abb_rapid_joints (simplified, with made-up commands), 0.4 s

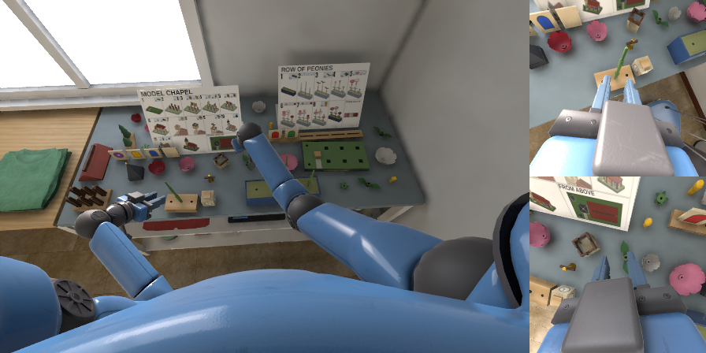R joints -24 31 61 -1 -64 2, 668 38 142, 43 17 -89, 38 -93 0, 34. L joints 41 -7 112 42 -88 -67, 446 339 180, 61 -36 -71, -50 -86 0, 27. Torso joints 777. Base. Camera 96 -6 905, 49 -4 -87, -9 -100 0
T_ROB_R: MoveAbsJ [-23.6,30.9,60.7,-0.8,-63.9,1.6], v10, fine, tool0;
T_ROB_R: g_MoveTo 34.0;
T_ROB_L: MoveAbsJ [41.4,-7.4,111.8,42.0,-87.8,-66.9], v10, fine, tool0;
T_ROB_L: g_MoveTo 26.9;
Set_torso [776.5];
Set_base [0.0,0.0,0.0];

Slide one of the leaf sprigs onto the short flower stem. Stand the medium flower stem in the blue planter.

T_ROB_R: MoveAbsJ [-23.6,30.8,61.7,-0.9,-64.9,1.6], v150, fine, tool0;
T_ROB_L: MoveAbsJ [41.3,-7.1,112.7,42.0,-88.6,-66.1], v150, fine, tool0;
Set_torso [733.0];
